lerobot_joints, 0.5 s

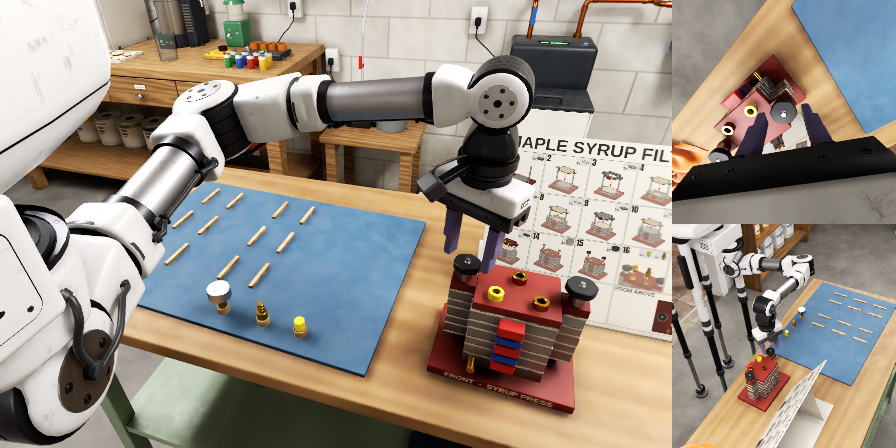R joints -14 98 79 102 80 99 116, 631 -300 186, 1 1 -100, 43 90 1, 48. Torso joints 649. Base. Camera 130 -317 567, 76 32 -57, 37 -93 -3
{"j1.pos": -14.1, "j2.pos": 98.5, "j3.pos": 79.2, "j4.pos": 102.3, "j5.pos": 79.9, "j6.pos": 99.2, "j7.pos": 116.0, "grip.pos": 43, "t1.pos": 649.4, "forward.pos": 0.0, "left.pos": 0.0, "turn_left.pos": 0.0}

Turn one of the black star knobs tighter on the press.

{"j1.pos": -10.5, "j2.pos": 103.6, "j3.pos": 82.1, "j4.pos": 97.8, "j5.pos": 75.6, "j6.pos": 96.0, "j7.pos": 57.7, "grip.pos": 43, "t1.pos": 649.4, "forward.pos": -0.1, "left.pos": 0.0, "turn_left.pos": 0.0}
